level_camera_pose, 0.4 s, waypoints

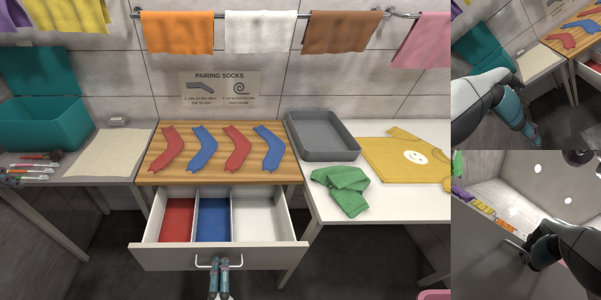R -17 660 225, 1 4 100, 0 -100 4, 0, tips 21 50 152, 32 61 153, 7 61 151. L -583 443 281, 0 100 0, 0 0 -100, 119, tips 21 14 152, 30 -130 154, 6 -130 154. Base. Head 0 42. Camera 1416, 0 67 74, 100 0 0
R496665306501504600500400504000t500500500i500500500m500500500 L354611320500600500500500400119t500500500i500500500m500500500 B500500500 E500500

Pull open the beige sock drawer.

R496664303t504526489i497484492m500498499
